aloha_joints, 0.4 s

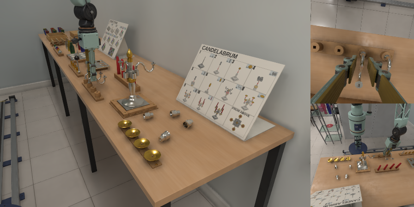R joints -25 53 106 2 23 -158, 701 313 76, -5 0 -100, 0 100 0, 34. Torso joints 220. Base. Camera 412 -921 507, 44 78 -45, 87 -50 -2
[-0.428, 0.932, 1.853, 0.043, 0.398, -2.753, 0.19, 0.220, 0.000, 0.000, 0.000]

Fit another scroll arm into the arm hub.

[-0.428, 0.931, 1.853, 0.043, 0.400, -2.753, 0.00, 0.220, 0.000, 0.000, 0.000]
